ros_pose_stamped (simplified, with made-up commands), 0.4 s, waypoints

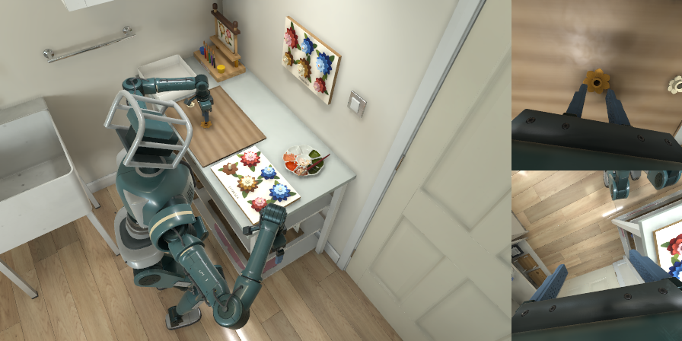R 330 -338 182, 0 1 -100, -1 100 1, 110. L 352 488 66, -1 0 -100, 2 100 0, 34. Base. Camera 35 -843 1335, 26 57 -78, 92 -39 2
right_pose: {position: {x: 0.3304, y: -0.3375, z: 0.1825}, orientation: {x: 0.005, y: -1.000, z: -0.003, w: 0.001}}
right_gripper: {position: 0.1100}
left_pose: {position: {x: 0.3516, y: 0.4883, z: 0.0658}, orientation: {x: -0.010, y: -1.000, z: 0.002, w: 0.003}}
left_gripper: {position: 0.0341}
base: {forward: 0.0000, left: 0.0000, turn_left: 0.000}

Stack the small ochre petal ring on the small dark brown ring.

right_pose: {position: {x: 0.3305, y: -0.3375, z: 0.1824}, orientation: {x: 0.005, y: -1.000, z: -0.003, w: 0.002}}
left_pose: {position: {x: 0.3512, y: 0.4885, z: 0.0263}, orientation: {x: -0.011, y: -1.000, z: 0.002, w: 0.004}}
base: {forward: 0.0002, left: 0.0000, turn_left: 0.000}
